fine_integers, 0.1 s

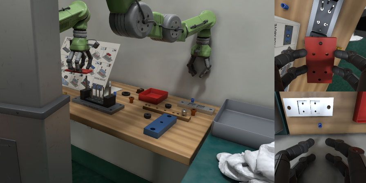R 569 -501 157, 10 -3 -99, 34 94 1, 21, tips 18 -19 147, 18 18 146, -18 19 147, -18 -18 146. L 382 45 154, 0 1 -100, -100 9 0, 49, tips 18 32 134, 18 -32 134, -18 -32 134, -18 32 134. Base. Camera -512 -383 388, 93 16 -32, 19 -98 7
56858,-50094,15697,5300,29891,-196,2107,1847,-1888,14665,1842,1819,14625,-1842,1857,14684,-1842,-1817,14625,38224,4494,15398,-21195,23113,58,4857,1843,3222,13417,1842,-3235,13380,-1842,-3228,13393,-1842,3185,13397,0,0,0

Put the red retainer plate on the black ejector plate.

56858,-50092,15711,5297,29889,-194,2155,1846,-1905,14679,1842,1814,14680,-1842,1818,14705,-1842,-1813,14680,37098,-1174,16141,-19255,24849,-77,3379,1843,1293,12567,1842,-376,12105,-1842,-371,12107,-1842,350,12091,-6,-1,0
